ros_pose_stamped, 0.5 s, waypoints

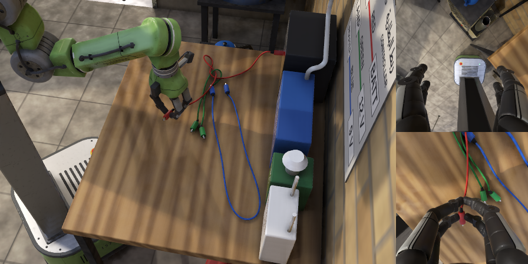R 280 -345 57, 8 3 -100, 31 -95 0, 0, tips 18 -2 147, 18 7 148, -18 11 146, -18 -12 146. L 370 118 138, 0 0 -100, 0 -100 0, 126, tips 18 74 147, 18 -74 147, -18 -74 147, -18 74 147. Base. Camera -70 -1006 934, 33 51 -80, 83 -56 -1
right_pose: {position: {x: 0.2797, y: -0.3447, z: 0.0572}, orientation: {x: -0.987, y: -0.155, z: -0.042, w: 0.006}}
right_gripper: {position: 0.0000}
right_thumb: {thumb_x: 0.0184, thumb_y: -0.0017, thumb_z: 0.1468}
right_index: {index_x: 0.0184, index_y: 0.0073, index_z: 0.1479}
right_middle: {middle_x: -0.0184, middle_y: 0.0107, middle_z: 0.1460}
right_ring: {ring_x: -0.0184, ring_y: -0.0119, ring_z: 0.1461}
left_pose: {position: {x: 0.3697, y: 0.1175, z: 0.1378}, orientation: {x: -1.000, y: 0.000, z: 0.001, w: 0.000}}
left_gripper: {position: 0.1261}
left_thumb: {thumb_x: 0.0184, thumb_y: 0.0740, thumb_z: 0.1466}
left_index: {index_x: 0.0184, index_y: -0.0741, index_z: 0.1465}
left_middle: {middle_x: -0.0184, middle_y: -0.0741, middle_z: 0.1465}
left_ring: {ring_x: -0.0184, ring_y: 0.0741, ring_z: 0.1465}
base: {forward: 0.0000, left: 0.0000, turn_left: 0.000}

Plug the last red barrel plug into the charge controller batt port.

right_pose: {position: {x: 0.3485, y: -0.3611, z: 0.0680}, orientation: {x: -0.889, y: -0.455, z: -0.038, w: 0.018}}
right_thumb: {thumb_x: 0.0184, thumb_y: 0.0255, thumb_z: 0.1284}
right_index: {index_x: 0.0184, index_y: -0.0331, index_z: 0.1184}
right_middle: {middle_x: -0.0184, middle_y: -0.0255, middle_z: 0.1226}
right_ring: {ring_x: -0.0184, ring_y: 0.0246, ring_z: 0.1226}
left_pose: {position: {x: 0.3705, y: 0.1173, z: 0.1374}, orientation: {x: -1.000, y: 0.000, z: 0.000, w: 0.000}}
base: {forward: -0.0002, left: 0.0001, turn_left: 0.000}
